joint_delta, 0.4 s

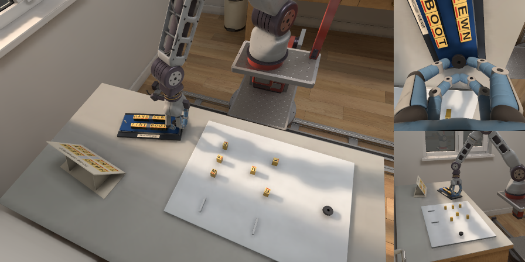R joints 27 33 116 0 31 149, 731 -222 44, 0 0 -100, -100 -9 0, 31, tips 17 -25 146, 18 22 146, -18 5 145, -18 -4 145. Torso joints 386. Camera 1184 109 758, -50 -29 -82, -39 92 -8

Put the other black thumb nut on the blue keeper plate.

R500500500500500505505t501500501i500503501m500464473r500536472
